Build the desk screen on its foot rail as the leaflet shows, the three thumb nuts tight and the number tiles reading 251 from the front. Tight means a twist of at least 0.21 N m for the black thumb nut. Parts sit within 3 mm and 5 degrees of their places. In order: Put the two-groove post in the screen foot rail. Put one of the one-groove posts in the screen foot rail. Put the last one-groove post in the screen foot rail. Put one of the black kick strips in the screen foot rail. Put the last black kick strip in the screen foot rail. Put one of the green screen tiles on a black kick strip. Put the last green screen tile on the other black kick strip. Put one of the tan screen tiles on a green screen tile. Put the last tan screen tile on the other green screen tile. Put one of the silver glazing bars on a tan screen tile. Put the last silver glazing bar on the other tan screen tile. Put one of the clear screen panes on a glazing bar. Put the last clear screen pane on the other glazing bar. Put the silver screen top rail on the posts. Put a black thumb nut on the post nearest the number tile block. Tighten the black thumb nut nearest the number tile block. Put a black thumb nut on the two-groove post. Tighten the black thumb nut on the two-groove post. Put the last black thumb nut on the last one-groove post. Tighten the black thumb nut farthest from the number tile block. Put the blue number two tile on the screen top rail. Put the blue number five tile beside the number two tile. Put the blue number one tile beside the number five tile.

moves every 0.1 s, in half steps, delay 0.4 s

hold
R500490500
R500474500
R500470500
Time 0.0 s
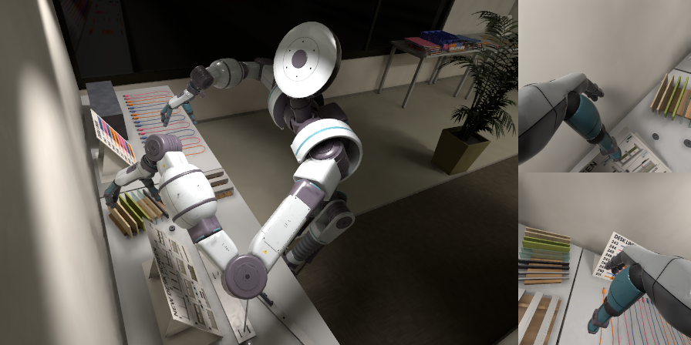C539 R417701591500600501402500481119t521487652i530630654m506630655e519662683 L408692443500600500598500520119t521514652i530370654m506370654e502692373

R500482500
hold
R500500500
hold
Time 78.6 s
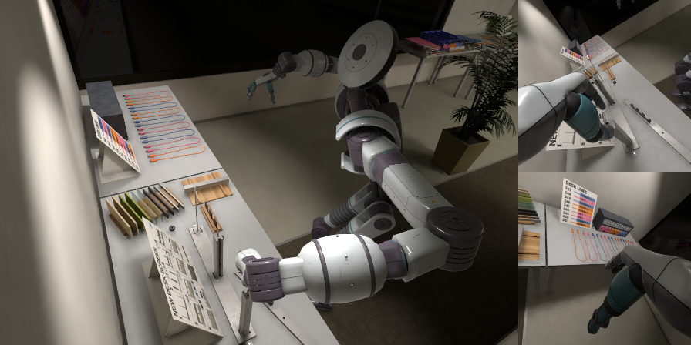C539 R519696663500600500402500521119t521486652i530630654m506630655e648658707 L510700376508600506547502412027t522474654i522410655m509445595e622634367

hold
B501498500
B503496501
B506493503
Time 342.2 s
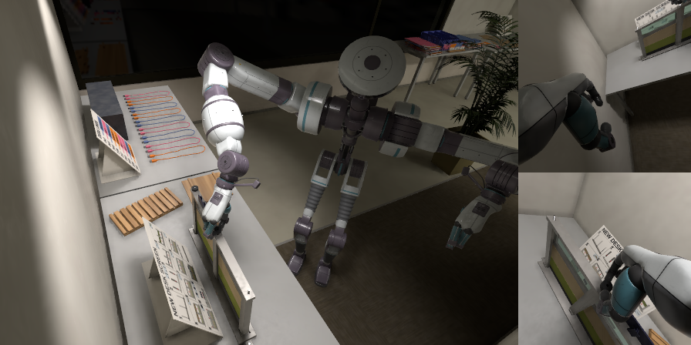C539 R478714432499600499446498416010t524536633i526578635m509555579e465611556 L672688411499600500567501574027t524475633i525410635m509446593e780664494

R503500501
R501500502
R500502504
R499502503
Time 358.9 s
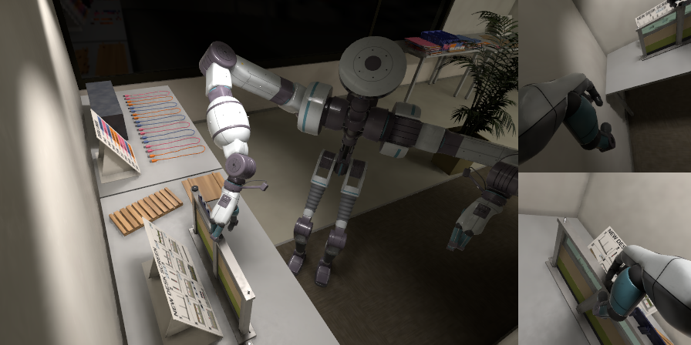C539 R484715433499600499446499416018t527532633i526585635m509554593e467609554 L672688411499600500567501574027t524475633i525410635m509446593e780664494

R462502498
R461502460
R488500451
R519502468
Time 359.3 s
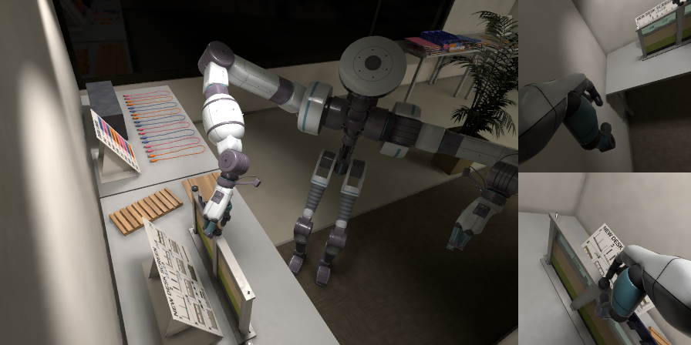C539 R477715436499600500446499416018t525532633i525586635m509554593e465611560 L672688410499600500567501574027t524475633i525410635m509446593e780664494

R534500483i500501500
R536500483
R535498470t509501500
R537498465
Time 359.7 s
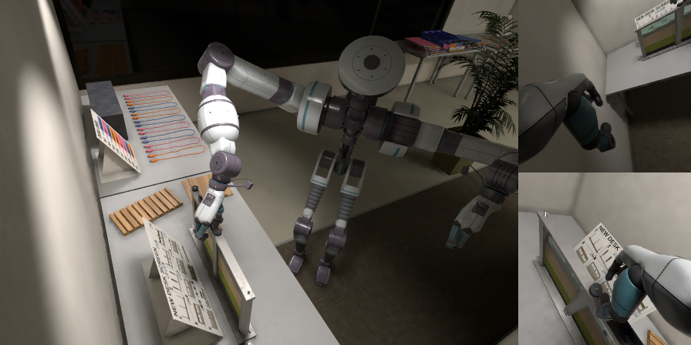C539 R474715431499600500446500416018t519531633i525585635m509554593e466610555 L672688411499600500567501574027t524475633i525410635m509446593e780664493

R549500492t513502499e505496491
R552502526t515505497e495500519
R519506535t509503498
R481498527t500501500
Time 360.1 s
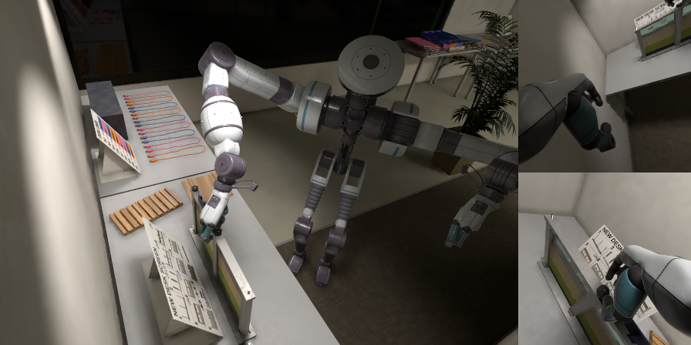C539 R478715429500600500447500415022t513528635i525585635m509554593e468609550 L671687412499600499567501574027t524475633i525410635m509446593e779664493

R464500522t497499501
R467500520
R473502524t498499500i500497499
R473502524i500496499
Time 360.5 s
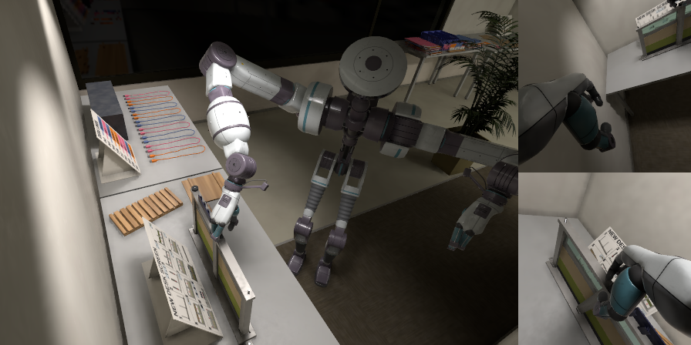C539 R484715432499600500446499416017t528532633i525585635m509554593e467609554 L673688411499600500567501574027t524475633i525410635m509446593e780664494

R465502495i500496499
R461500460
R486500452i500499500
R517502469i500501500
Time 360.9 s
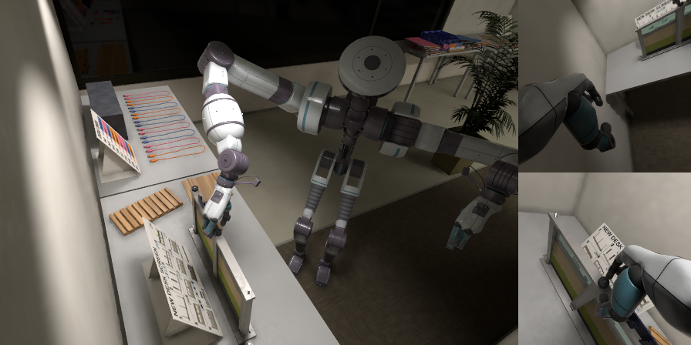C539 R477715436499600500446499416019t525531633i525587635m509554593e465611560 L672688411499600500567501574027t524475633i525410635m509446593e780664494

R535500485
R538498482
R539498473t509500500
R539498468t511500500e510498467
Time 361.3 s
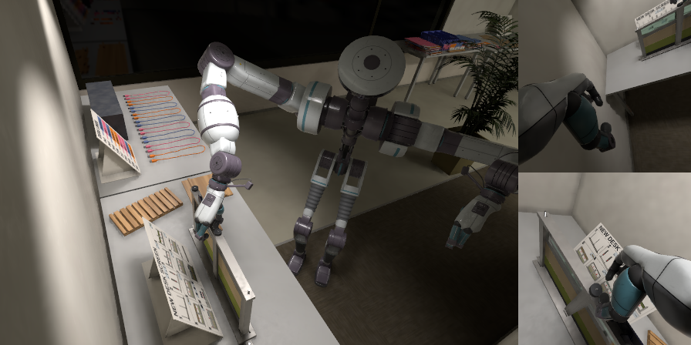C539 R474715430500600500446500416018t519531633i525584635m509554593e466610554 L671688411499600500567501574027t524475633i525410635m509446593e780664493

R529500492t518500500
R517504521t522500500
R515504524t525500500
Rt522500499
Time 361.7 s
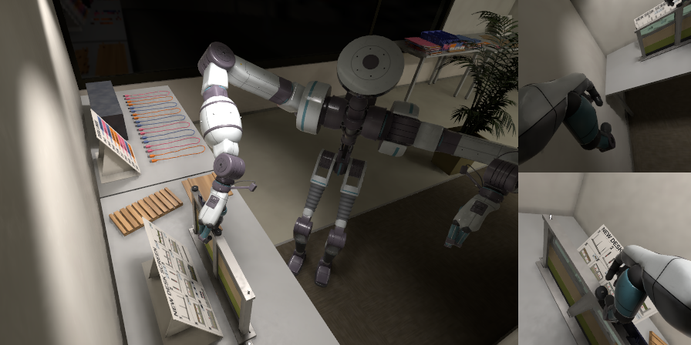C539 R476715429499600500447500416018t508532633i525585635m509554593e467609551 L671687412499600499567501574027t524475633i525410635m509446593e779664493

hold
R498500501t496500500
Rt491499501
R493502505
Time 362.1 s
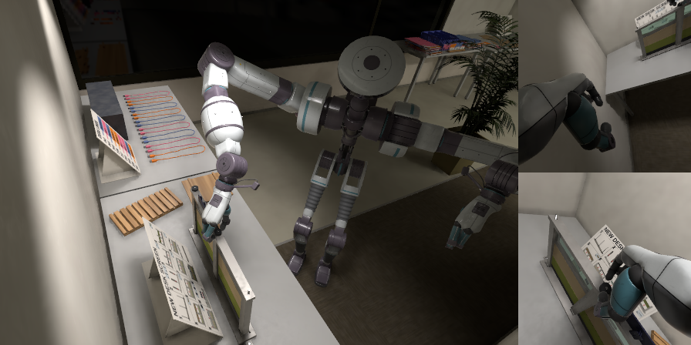C539 R480716431500600500447499415018t532532633i525585635m509554593e466610554 L673688411499600500567501575027t524475633i525410635m509446593e780664494

R492502508500502500500t496499501
R492502508
Rt499500500
hold
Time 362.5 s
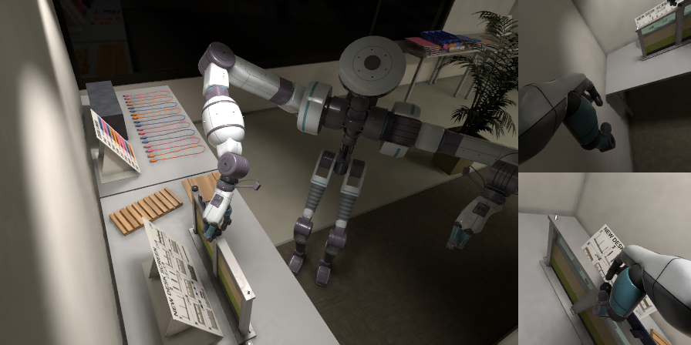C539 R479716432500600500446500416018t526531633i525585635m509554593e466610554 L672688411499600500567501574027t524475633i525410635m509446593e780664494

hold
hold
R498500501
hold
R498498501
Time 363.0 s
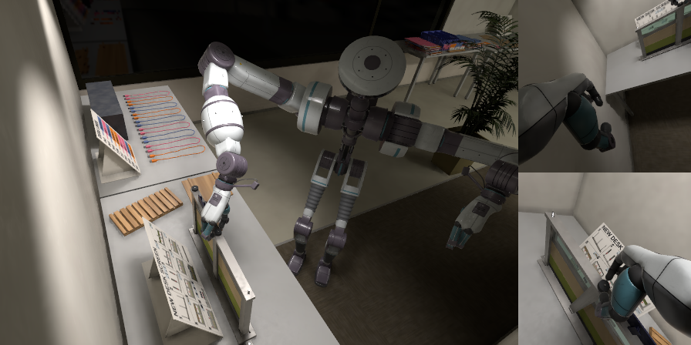C539 R478716433499600500445500416018t524531633i525585635m509554593e466610555 L672688411499600500567501574027t524475633i525410635m509446593e780664494

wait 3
Rt500503500i500497500
Rt500505500i501496500
Ri501496500
Ri501496500
Ri500496500
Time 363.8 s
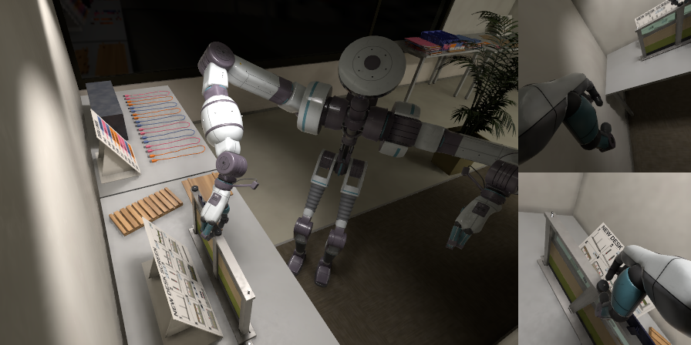C539 R477716433499600500445500416017t524532633i525584635m509554593e466610556 L672688411499600500567501574027t524475633i525410635m509446593e780664494

Rt500497500i500496500
Ri500496500
Rt500504498i501495498m500500499
Rt501511496i502492496m500499496
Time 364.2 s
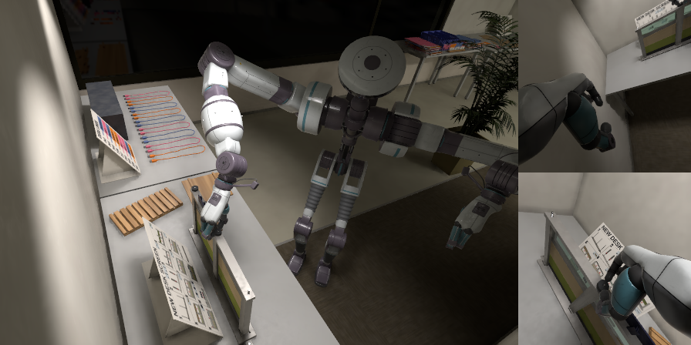C539 R477716433499600500445500416010t524536633i526579635m509554593e466610556 L672688411499600500567501574027t524475633i525410635m509446593e780664494

Rt501515494i502488493
Rt502516494i503486493m500500496
Rt501512495i502489494m500500496
Rt500507497i501492496m500500496
Rt500509496i501490495m500500496
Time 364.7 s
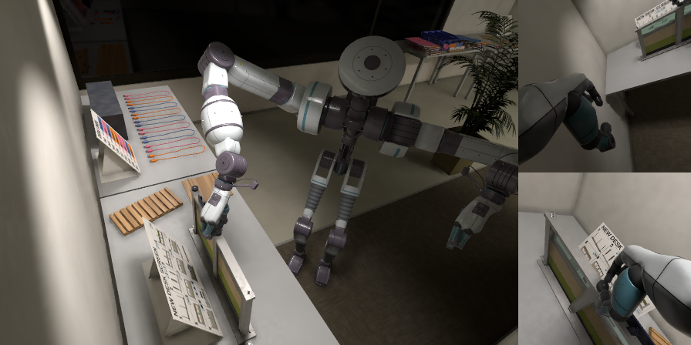C539 R477716433499600500445500416008t525536632i527577635m509554590e466610556 L672688411499600500567501574027t524475633i525410635m509446593e780664494

Rt501507497i502492496m500500496
Rm500500496
Rm500500497
R500502500500502500500t501510496i502490495m500501498
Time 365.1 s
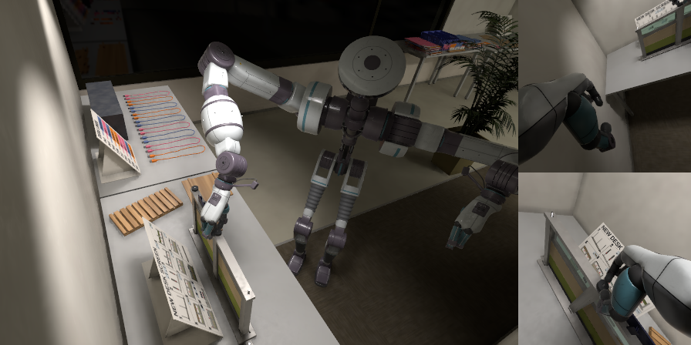C539 R477716433500600500445500416008t524537633i526577635m509554585e466610556 L672688411499600500567501574027t524475633i525410635m509446593e780664494

R501502502500516500500t500507497i501492496m500501498
R501502502500532500500t500509497i501491496m500502498
R503502501500540500500t501511496i502489495
R500502500500542500500t502513495i502488494
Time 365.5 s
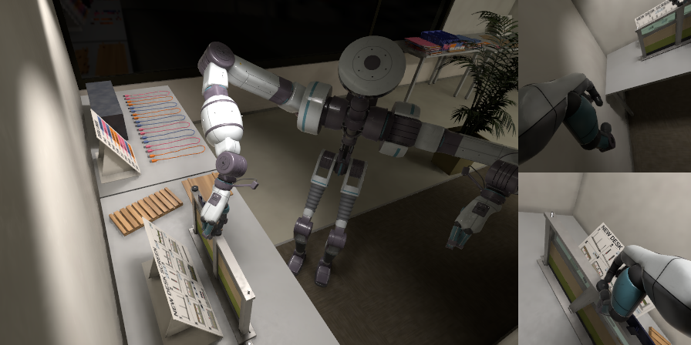C539 R477716433500600500445500416008t525537633i527577635m509554580e466610556 L672688411499600500567501574027t524475633i525410635m509446593e780664494

R500502500500542500500t504515494i503486493
R500502500501544502500t506517492i503485491e507506465
R500502500501544502500t506519491i503483491e499522468
R498502501501544502500t507519491e501520467
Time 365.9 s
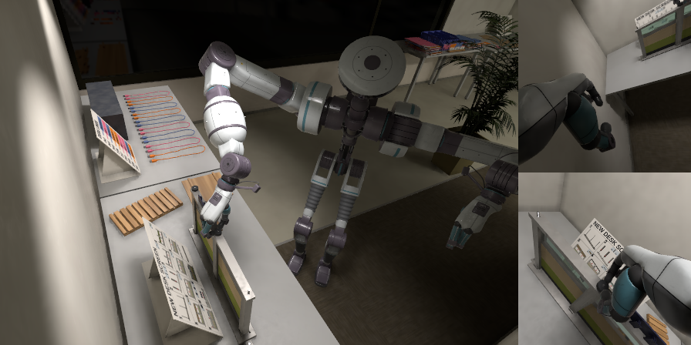C539 R477716433500600500429500430009t522537633i527576635m509556578e468608550 L672688411499600500567501574027t524475633i525410635m509446593e780664494

R498502501500544500500t509522490i503480490e501524465
R499502498501542502500e501522465
R498504496502528499500
R500504494t507522489
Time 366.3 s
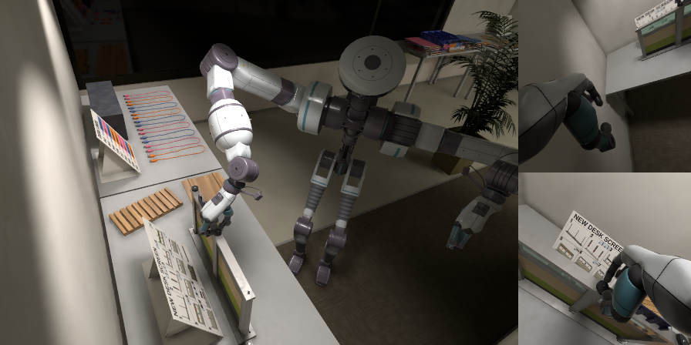C539 R478716434500600499414500450008t519537633i528576634m509556578e469609546 L672688411499600500567501574027t524475633i525410635m509446593e780664494

hold
R499504492501500502500
hold
hold
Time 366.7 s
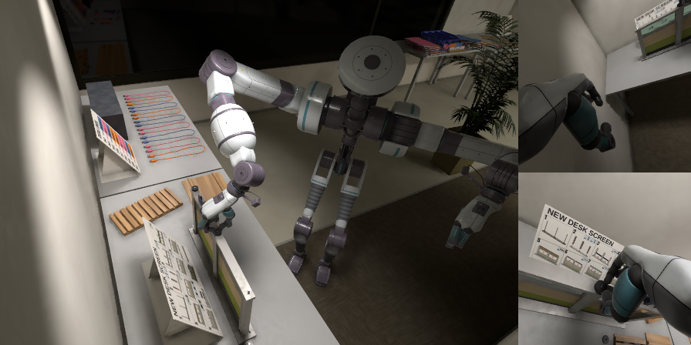C539 R477716435500600499403500474006t520537633i527572634m509556578e469613541 L672688411499600500567501574027t524475633i525410635m509446593e780664494

R501504491500516500500e505506481
R499504492500532500500e501524471
R500504494502542499500e505524461
R500504494502540499500
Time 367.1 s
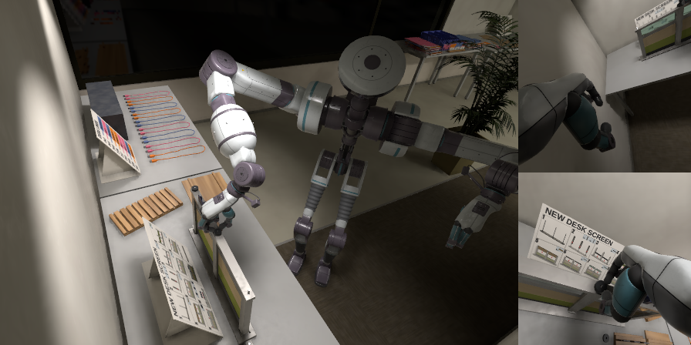C539 R478716435500600499403499474006t520538633i527572634m509556578e469613541 L672688411499600500567501574027t524475633i525410635m509446593e780664494

R499504492503526501500
R499504492501512502500
hold
hold
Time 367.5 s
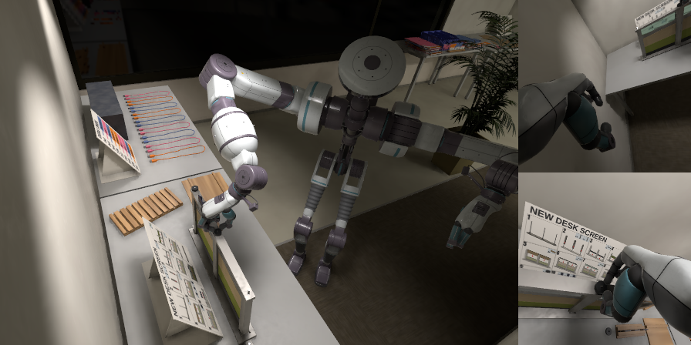C539 R478716435500600499400500495005t517538633i527571634m509556578e470616535 L672688411499600500567501574027t524475633i525410635m509446593e780664494

Rt508516493i502489493
Rt503506498i501496498
Rt500499500i500501500
hold
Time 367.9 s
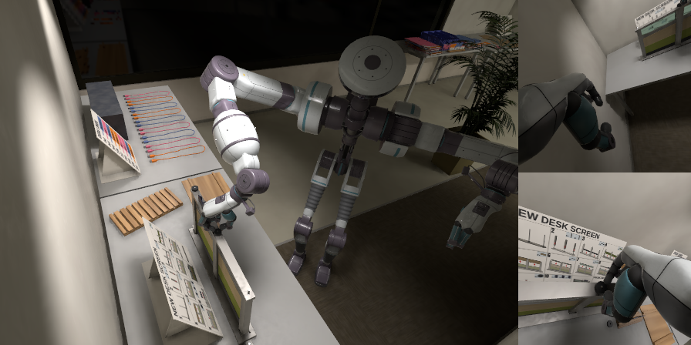C539 R478716435500600499400500503004t516539633i527571634m509556578e470616534 L672688411499600500567501574027t524475633i525410635m509446593e780664494

Rt501499500i500501500
Rt502498500i500501500
Rt502496500i499503500
Rt505493501i499510500m500499504
Rt506490501i498513501m500498508
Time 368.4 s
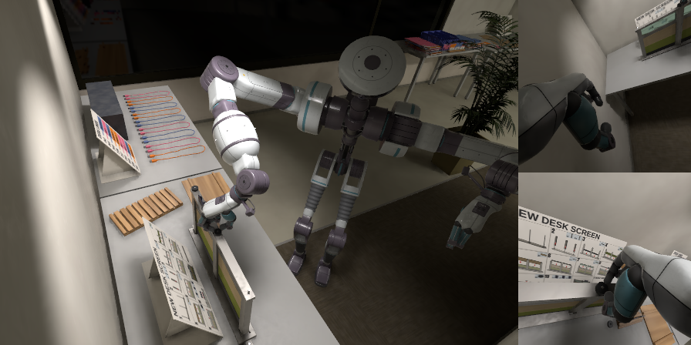C539 R478716434499600499400499503006t514538633i527572634m509556578e471616533 L672688411499600500567501574027t524475633i525410635m509446593e780664494

Rt508491500m500498509
Rt507496500m500500509
Rt503502500
Rt500505500m500501504
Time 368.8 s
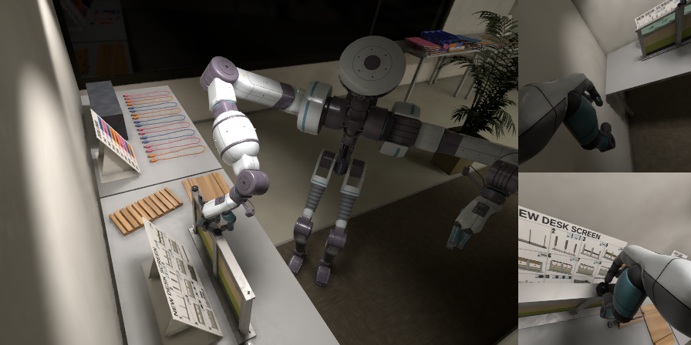C539 R478716434499600499400499503018t519530633i526581634m509555582e471616533 L672688411499600500567501574027t524475633i525410635m509446593e780664494

Rm500500502
Rt500503500
hold
hold
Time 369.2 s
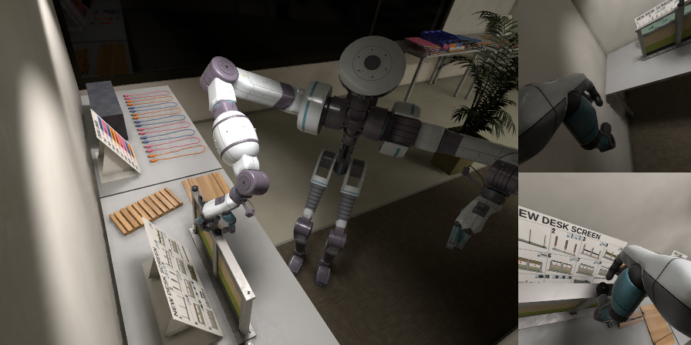C539 R478716434499600499400499503022t524528633i525586635m509554591e471616533 L672688411499600500567501574027t524475633i525410635m509446593e780664494

R498498501t500503500
R498496501500498500500
R497496499500484500500
R497498499500468500500t500503499e483508531
R497500499500460500500
R496502502500458500500
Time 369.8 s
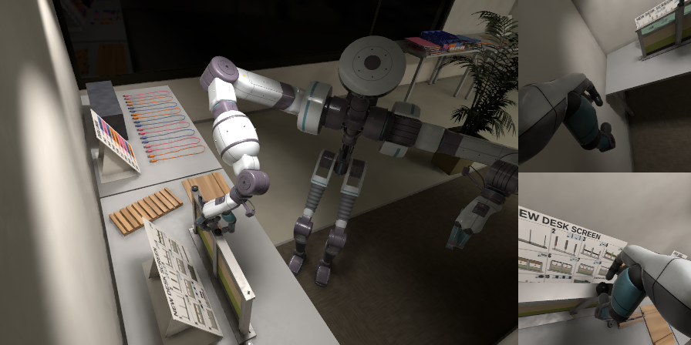C539 R478716434499600499400499503021t524529634i525586635m509554592e471616533 L672688411499600500567501574027t524475633i525410635m509446593e780664494

R497500499499456498500t500502499
R497500499499456498500t500501499
R499500498500458500500
R498500501498458501500t500499500e478520546
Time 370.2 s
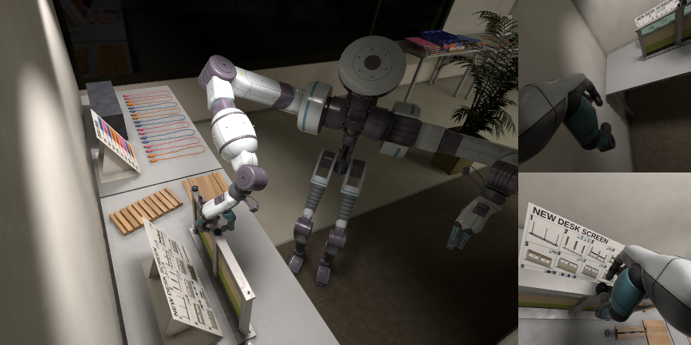C539 R478715434499600500402499479019t524531633i525586635m509554592e468617540 L672688411499600500567501574027t524475633i525410635m509446593e780664494

R499500498497458499500
R497500499499458498500t500498501
R497500499500458500500
R500500500498458501500
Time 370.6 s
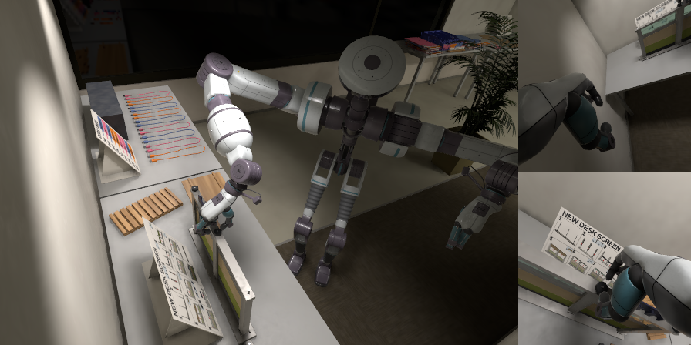C539 R477715433499600500413499451018t524532632i525586635m509554592e464618548 L672688411499600500567501574027t524475633i525410635m509446593e780664494

R500500500497458499500
R499500498499460498500
R497500499499474498500e490516524
hold
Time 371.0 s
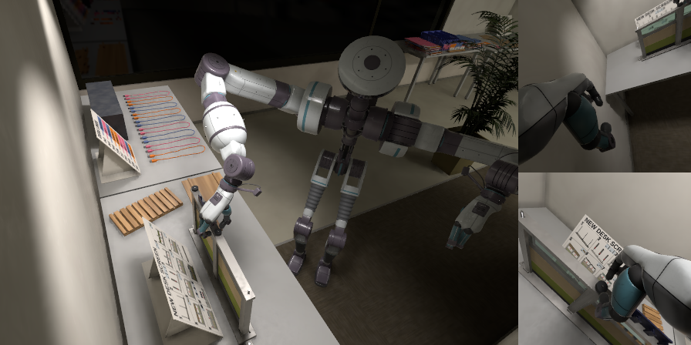C539 R477716433499600500430499428019t524530633i525586635m509554592e461621556 L672688411499600500567501574027t524475633i525410635m509446593e780664494

hold
hold
R500500500500500500500
Rt500501499
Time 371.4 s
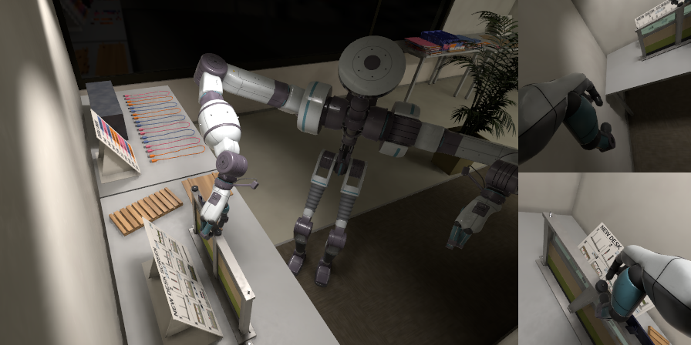C539 R477715433499600500445500416020t524530633i525586635m509554592e459624560 L672688411499600500567501574027t524475633i525410635m509446593e780664494

Rt500504499i500497500m500500499
Rt500501500i500499500m500500501
Rt500504499i500496499m500500498
Rt500499501i500501501m500500501
Ri500501501
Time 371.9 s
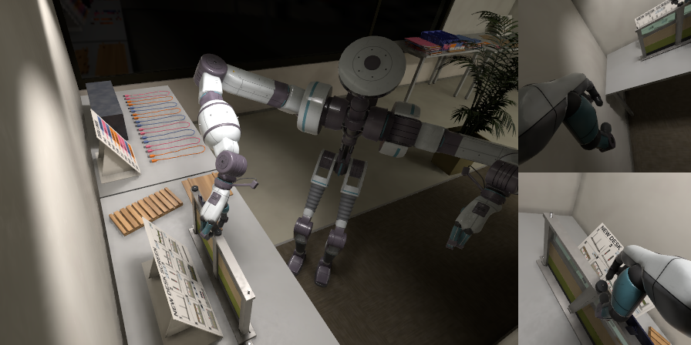C539 R477715433500600500445499416018t524531633i525585635m509554592e459624561 L672688411499600500567501574027t524475633i525410635m509446593e780664494

hold
R504500500t500499500
R528500504
R546500507
R527498508
R493500509
R472502516i500495498
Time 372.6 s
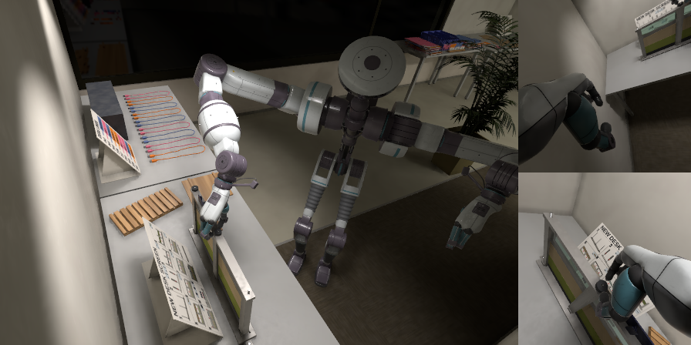C539 R478715433500600500445499416017t524532633i526585635m509554593e459623560 L672688411499600500567501574027t524475633i525410635m509446593e780664494

R466502523i500494498
R469502530
R472502527i500496499
R466500491i500499500e496510502
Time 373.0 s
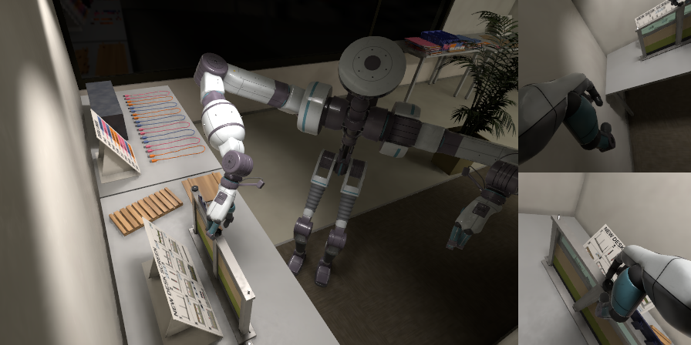C539 R481715434499600500445499416019t524532633i526588636m509554593e459623561 L672688411499600500567501574027t524475633i525410635m509446593e780664494

R461500453i500501500e503502466
R485500450i500502501
R518502471
R533500486
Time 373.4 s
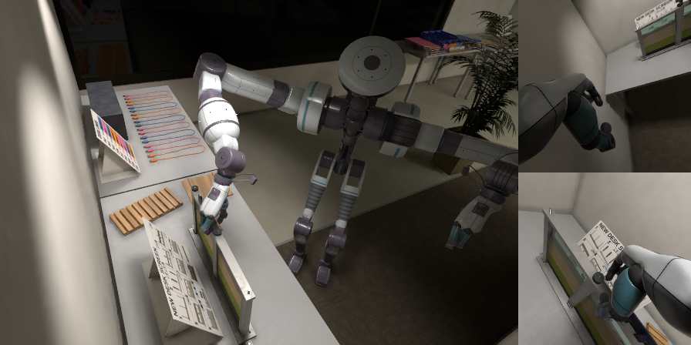C539 R475715439500600499445499416017t524531633i526583635m509554593e458625567 L672688411499600500567501574027t524475633i525410635m509446593e780664493

R531498487
R531498476t504499500
R536498472t507499501
R548498500
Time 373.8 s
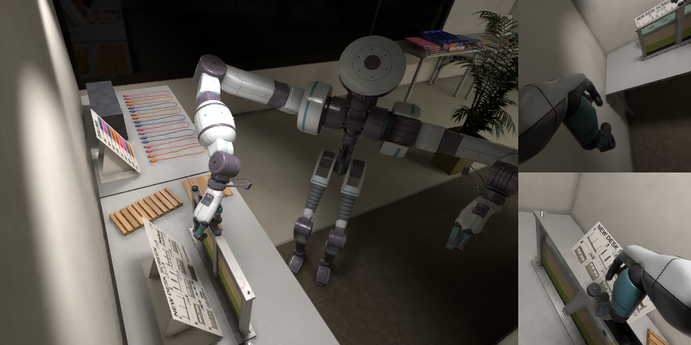C539 R473716431500600500445500416017t522532633i526585635m509554593e459623560 L672689410499600500567501574027t524475633i525410635m509446593e780664493

R556500531t513500500e495502524
R534500535t515500500
R489500526t505500499
R465498519t500500499i500498499
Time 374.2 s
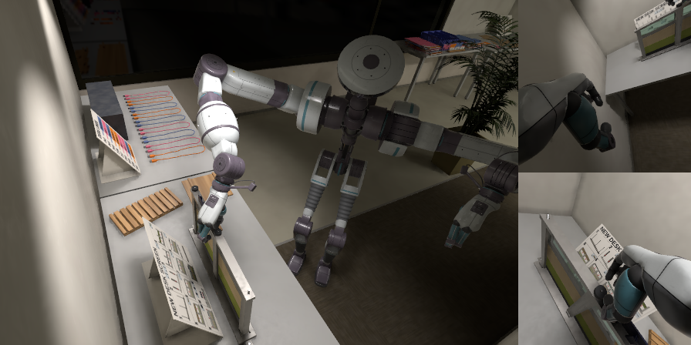C539 R476715429500600500445500416017t511532633i526585635m509554593e460622557 L671688412499600499567501574027t524475633i525410635m509446593e779664493

R462502522t498500500
R468502528i499496498
R474502526
R468498492i500499500
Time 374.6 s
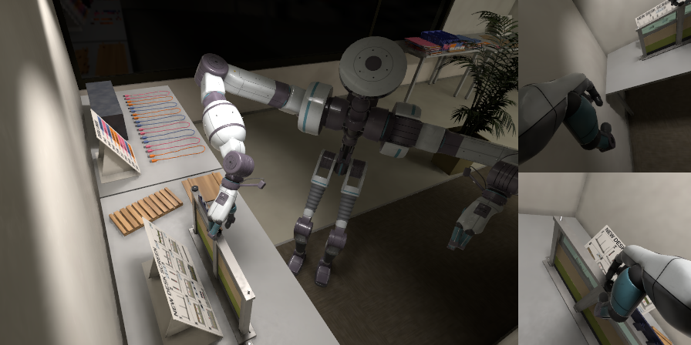C539 R483715433499600499446499416020t526531633i526588636m509554593e460623560 L673688411498600500567501575027t524475633i525410635m509446593e780664494

R464500455i500500501
R484502451i500501501
R515504470e505494472
R533498486e504498479
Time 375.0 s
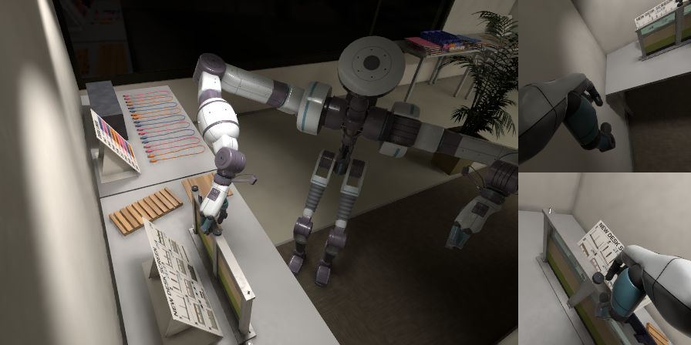C539 R475715439500600499445499416018t525531633i526584634m509554593e458625567 L672688411499600500567501574027t524475633i525410635m509446593e780664493

R531496487
R532498478
R531498472t507499500
R520500496
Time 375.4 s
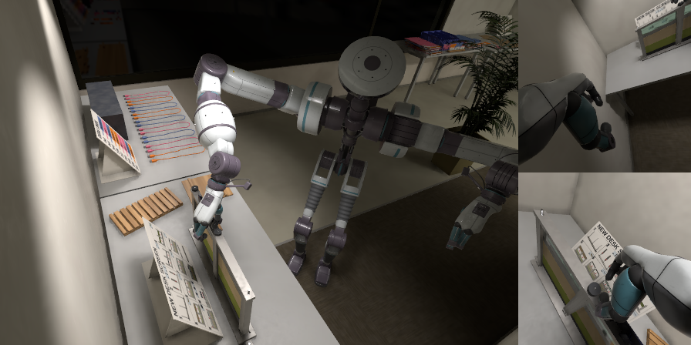C539 R473716431500600500445500416018t522531633i526585635m509554593e459623559 L672688410499600500567501574027t524475633i525410635m509446593e780664493

R508502525t515500500
R505502528t517500500
R504500516t512500499
Rt500501500
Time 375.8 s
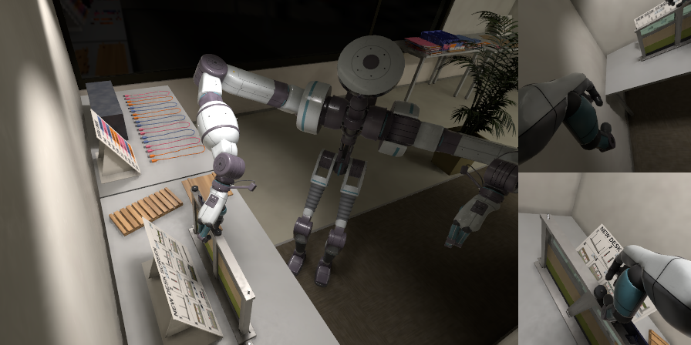C539 R476715429500600500446500416018t512531633i526585635m509554593e460622557 L671688412499600499567501574027t524475633i525410635m509446593e780664493

Rt496500500
Rt495500501
Rt497500500
hold
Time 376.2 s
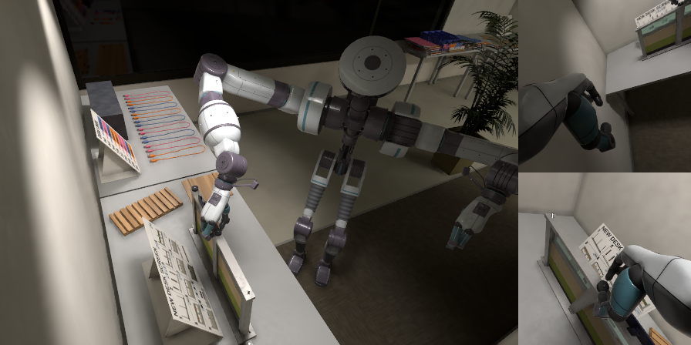C539 R478716432500600499446499416018t530531633i526585635m509554593e459623560 L673688411499600500567501575027t524475633i525410635m509446593e780664494

R499498503
hold
R498500501
hold
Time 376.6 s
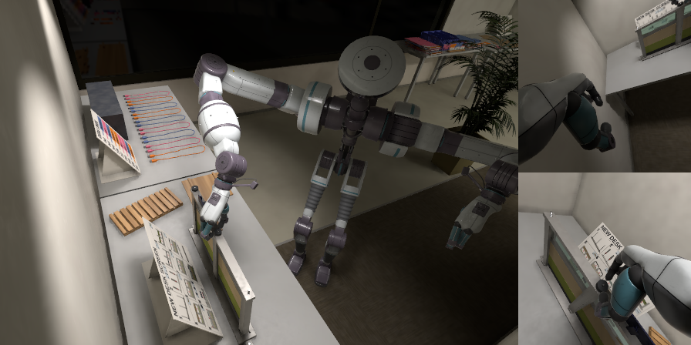C539 R477716433500600500445500416018t525531633i526585635m509554593e459623560 L672688411499600500567501574027t524475633i525410635m509446593e780664494

hold
hold
R507500495
R512502493500498500500
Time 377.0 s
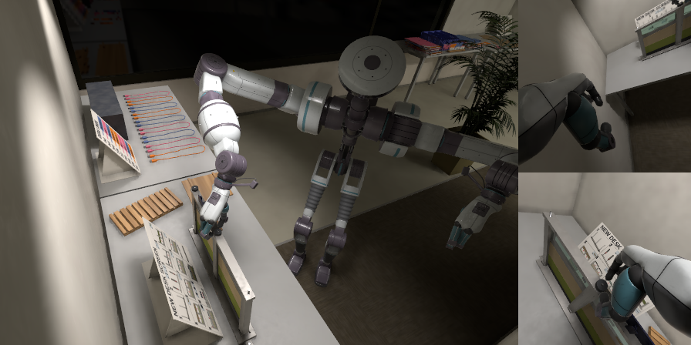C539 R477716433500600500445499416018t524531633i526585635m509554593e459623561 L672688411499600500567501574027t524475633i525410635m509446593e780664494

R510502494
R505502496
hold
hold
hold
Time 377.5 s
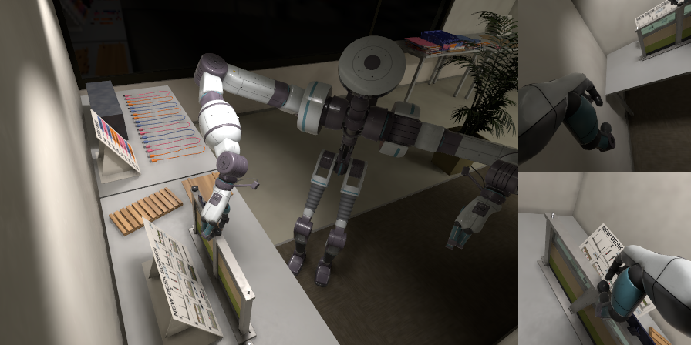C539 R479716432500600500446499416018t524531633i526585635m509554593e460623559 L672688411499600500567501574027t524475633i525410635m509446593e780664494

hold
hold
hold
R502502499
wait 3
Rt500503500i500496500
